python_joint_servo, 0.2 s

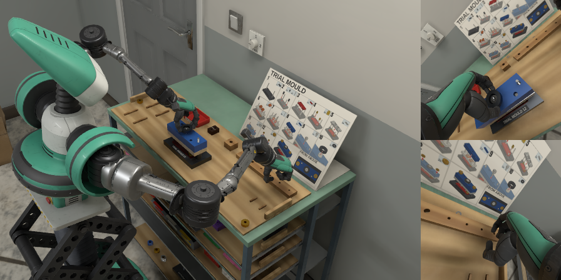R joints 90 69 -89 97 58 -59 53, 584 -368 60, 0 0 -100, 97 -26 0, 11, tips 17 28 106, 17 65 107, 6 43 74, -10 40 66, -22 39 59. L joints 118 29 -107 117 65 -73 89, 468 0 129, 1 1 -100, -100 9 -1, 38, tips 15 -18 124, 24 -71 125, 6 -72 125, -10 -42 56, -22 -42 51. Torso joints 239. Base. Camera -306 -1141 1121, 49 63 -61, 79 -61 0
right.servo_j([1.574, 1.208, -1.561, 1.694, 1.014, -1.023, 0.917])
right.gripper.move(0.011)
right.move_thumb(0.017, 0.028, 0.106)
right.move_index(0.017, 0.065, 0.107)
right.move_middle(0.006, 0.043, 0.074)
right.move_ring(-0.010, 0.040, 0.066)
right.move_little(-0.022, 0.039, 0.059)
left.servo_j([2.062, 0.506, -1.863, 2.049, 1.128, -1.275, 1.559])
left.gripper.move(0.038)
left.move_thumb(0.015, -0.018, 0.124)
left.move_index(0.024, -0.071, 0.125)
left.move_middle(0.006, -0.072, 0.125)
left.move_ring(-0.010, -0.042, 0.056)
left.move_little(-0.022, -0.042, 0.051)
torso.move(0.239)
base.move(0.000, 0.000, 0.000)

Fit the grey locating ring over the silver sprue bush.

right.move_index(0.017, 0.066, 0.107)
right.move_little(-0.021, 0.039, 0.059)
left.servo_j([2.052, 0.504, -1.870, 2.049, 1.113, -1.270, 1.566])
left.gripper.move(0.024)
left.move_thumb(0.016, -0.030, 0.122)
left.move_index(0.023, -0.065, 0.124)
left.move_middle(0.006, -0.066, 0.124)
left.move_ring(-0.011, -0.042, 0.056)
left.move_little(-0.021, -0.042, 0.051)
